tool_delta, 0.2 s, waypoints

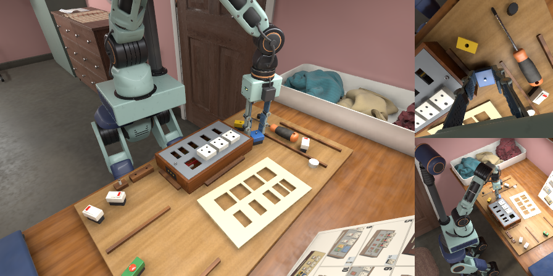R 149 437 608, 0 100 0, 94 0 35, 39. Base. Camera 1278, -1 61 79, 100 1 0

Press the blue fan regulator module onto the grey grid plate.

R500500500500500500461 B500500500
